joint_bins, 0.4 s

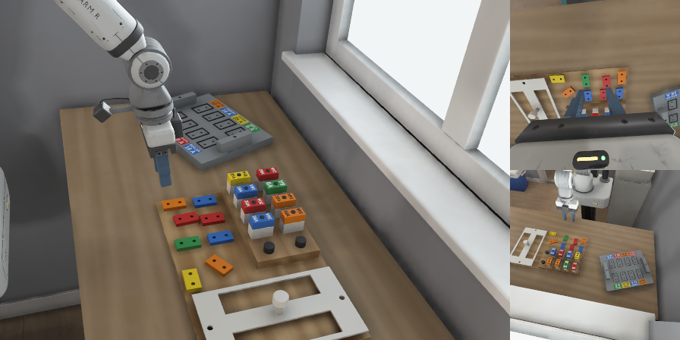R joints -1 12 129 -1 33 2, 461 5 170, 9 -1 -100, 0 100 -1, 40. Torso joints 503. Camera 309 -837 776, 31 76 -57, 94 -32 7

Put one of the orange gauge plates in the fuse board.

97 165 125 115 85 171 93 128
